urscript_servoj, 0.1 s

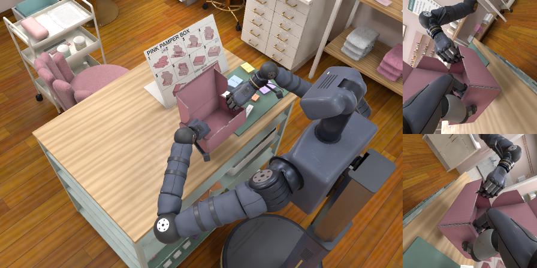R joints 31 35 -27 120 70 -80 -47, 470 -105 1009, 34 9 -94, -2 100 9, 4, tips 15 32 123, 19 51 125, 4 52 125, -13 53 122, -29 52 109. L joints 48 55 -52 121 80 -58 -41, 467 121 1010, 34 -8 -94, -1 100 -9, 5, tips 15 -38 124, 22 -57 126, 4 -59 123, -13 -58 121, -28 -59 109. Torso joints 753. Base. Camera -129 748 2233, 40 -43 -81, -71 -71 3
servoj([0.5437, 0.6155, -0.4777, 2.0894, 1.2144, -1.3949, -0.8126]) # right
rq_move(244) # right
set_thumb([0.015, 0.032, 0.123]) # right
set_index([0.019, 0.051, 0.125]) # right
set_middle([0.004, 0.052, 0.125]) # right
set_ring([-0.013, 0.053, 0.122]) # right
set_little([-0.029, 0.052, 0.109]) # right
servoj([0.8366, 0.9537, -0.9088, 2.1110, 1.3981, -1.0066, -0.7078]) # left
rq_move(242) # left
set_thumb([0.015, -0.038, 0.124]) # left
set_index([0.022, -0.057, 0.126]) # left
set_middle([0.004, -0.059, 0.123]) # left
set_ring([-0.013, -0.058, 0.121]) # left
set_little([-0.028, -0.059, 0.109]) # left
set_torso([0.753])
set_base([0.000, 0.000, 0.0000])

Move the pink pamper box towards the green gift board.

servoj([0.5850, 0.5270, -0.5609, 1.9985, 1.1660, -1.3722, -0.8541]) # right
rq_move(255) # right
set_thumb([0.019, 0.052, 0.116]) # right
set_index([0.020, 0.039, 0.120]) # right
set_middle([0.005, 0.044, 0.121]) # right
set_ring([-0.013, 0.052, 0.122]) # right
set_little([-0.028, 0.051, 0.109]) # right
servoj([0.7677, 1.0471, -0.8838, 2.0935, 1.4402, -0.9404, -0.7846]) # left
rq_move(255) # left
set_thumb([0.018, -0.056, 0.117]) # left
set_index([0.020, -0.039, 0.118]) # left
set_middle([0.004, -0.057, 0.122]) # left
set_ring([-0.012, -0.051, 0.118]) # left
set_little([-0.027, -0.058, 0.109]) # left
set_base([0.000, 0.000, 0.0005])
